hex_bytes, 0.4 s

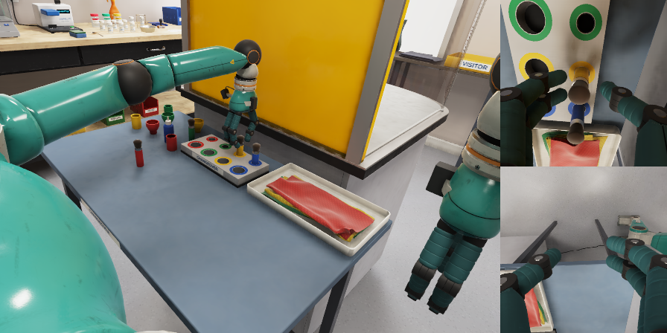R 236 280 251, 0 100 0, -70 -1 -72, 49, tips 0 -34 145, 12 33 147, -12 33 147. L 1 394 830, -1 100 -3, 69 3 73, 36, tips 0 27 146, 12 -26 147, -12 -26 147. Base. Camera 470, 3 50 86, 100 -7 0

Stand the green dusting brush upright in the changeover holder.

8008008008008008009AA8008008008008008008008008008407DF66C7D480C7C0B3A80080D8018007F48018007F57F4800800800
